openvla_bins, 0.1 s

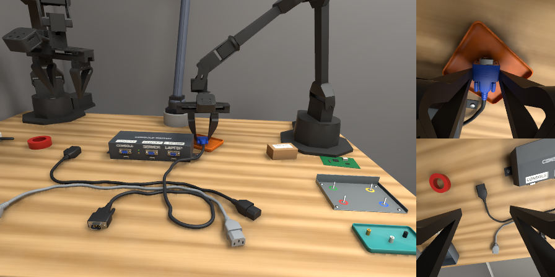R -336 -109 622, -7 92 40, 97 15 -19, 66. L -17 -3 783, -2 95 32, 100 -1 10, 33. Camera 310, 3 -93 -37

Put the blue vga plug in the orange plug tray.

128 128 128 128 128 128 255 128 128 128 128 128 128 89
